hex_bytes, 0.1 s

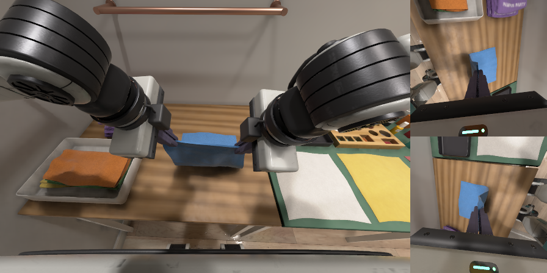R 91 297 208, -11 91 40, -4 39 -92, 4. L -86 284 223, 14 92 38, 4 -38 92, 3. Base. Head 0 50. Camera 1278, 0 77 64, 100 0 0

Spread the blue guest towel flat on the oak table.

8088628337B6803810FFF8047A283383C7F97F9FE4800800800800800
